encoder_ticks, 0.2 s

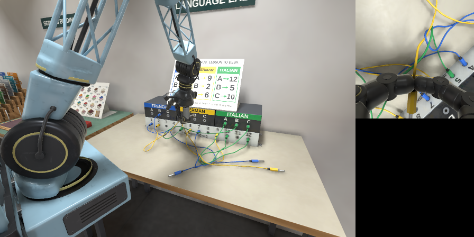R joints 27 24 37 122 0 33 -58, 607 110 172, 7 25 -97, 41 88 25, 0, tips 0 -12 158, 30 116 164, 0 8 159, -30 116 164. Torso joints 477. Base. Camera 5 -466 501, 66 66 -36, 70 -72 -2
2353,2318,2468,3432,2042,2428,1387,0,0,-12,158,30,116,164,0,8,159,-30,116,164,477,0,0,2048

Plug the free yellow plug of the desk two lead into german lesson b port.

2365,2397,2485,3352,2026,2508,1195,0,0,-9,156,30,116,164,0,4,157,-30,115,165,477,0,0,2048
